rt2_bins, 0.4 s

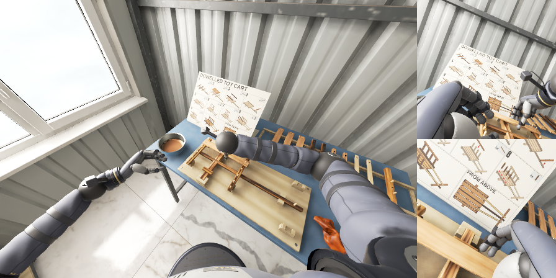R 515 -154 58, 5 4 -100, 73 -68 1, 39, tips 15 20 125, 24 74 125, 7 74 125, -10 41 61, -22 39 57. L 441 131 134, -7 -95 -32, -90 19 -38, 20, tips 15 -29 124, 21 -64 126, 4 -64 125, -12 -65 122, -28 -67 110. Base. Camera 130 -9 579, 68 -8 -73, -11 -99 0

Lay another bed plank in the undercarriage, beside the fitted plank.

0 128 128 148 128 128 128 151 128 128 128 128 128 128 128 128 128 128 128 131 129 128 129 128 128 128 128 128 128 202 128 128 128 128 128 128 128 128 128 128 128 128 128 128 128 128 128 128
